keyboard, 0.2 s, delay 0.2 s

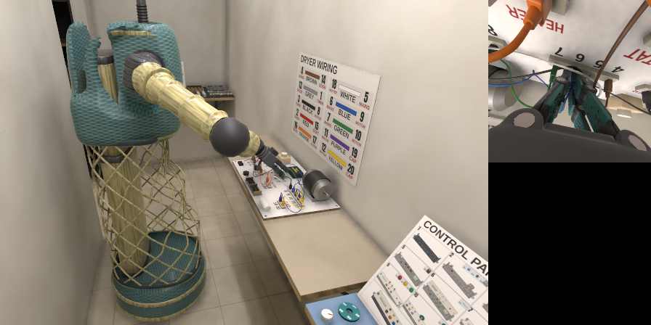R 210 688 1306, 69 70 18, -26 1 97, 8. Base. Camera 1589, 2 45 90, 100 -3 0

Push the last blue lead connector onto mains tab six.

> a1 f1 x1
